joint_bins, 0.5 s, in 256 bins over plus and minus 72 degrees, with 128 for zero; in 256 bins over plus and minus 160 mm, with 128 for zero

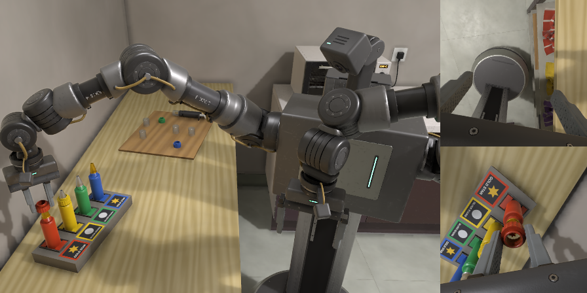R joints -41 146 -35 66 5 63 -100, 489 -694 176, 0 0 -100, 84 -54 0, 32. L joints 138 -5 -105 105 -56 41 -154, 384 -45 214, 0 0 -100, 0 -100 0, 110. Torso joints 621. Base. Camera 972 -28 742, -81 -31 -49, -36 93 1

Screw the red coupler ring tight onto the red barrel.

125 127 129 130 129 123 128 50 128 128 128 128 128 128 128 255 128 128 128 128
